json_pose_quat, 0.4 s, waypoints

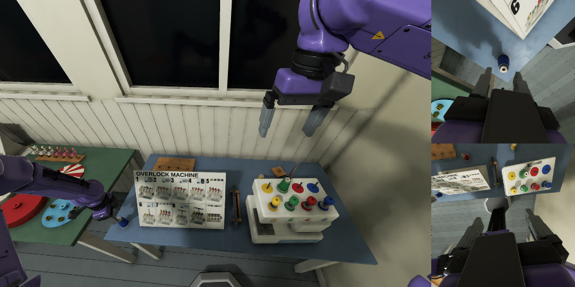R 388 -168 1320, 0 0 -100, 0 -100 0, 94. L 403 451 827, 0 -1 -100, -93 -36 1, 50. Base. Camera 133 -1 1520, 73 -2 -68, -3 -100 0
{"right": {"position": [0.388, -0.168, 1.320], "rotation": [0.001, -1.000, -0.001, -0.001], "gripper": 0.094}, "left": {"position": [0.403, 0.451, 0.827], "rotation": [0.004, 0.824, -0.567, 0.000], "gripper": 0.050}, "base": [0.000, 0.000, 0.000]}

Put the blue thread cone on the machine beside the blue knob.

{"right": {"position": [0.388, -0.169, 1.320]}, "left": {"position": [0.401, 0.451, 0.778], "rotation": [-0.001, 0.827, -0.563, -0.003]}, "base": [0.000, 0.000, 0.001]}
